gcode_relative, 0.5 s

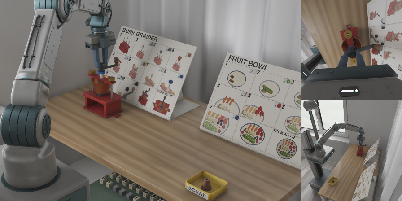R 598 324 199, 0 0 -100, 99 -11 0, 25. Camera -545 -1069 858, 65 64 -41, 70 -71 1

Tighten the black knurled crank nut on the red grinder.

G91 G1 X-0.9 Y-0.1 Z-0.2 A0.0 B-0.1 C2.0 S36.8
